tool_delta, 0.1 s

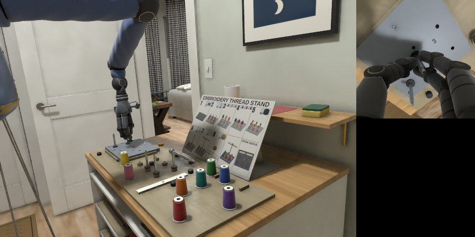R -278 330 1204, 6 99 -12, -21 -10 -97, 0, tips 0 -8 175, 15 14 178, -15 6 176. Camera 422, -2 21 98, 100 8 0

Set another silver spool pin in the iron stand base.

R496497509501500500500t500507496i500491497m500498499
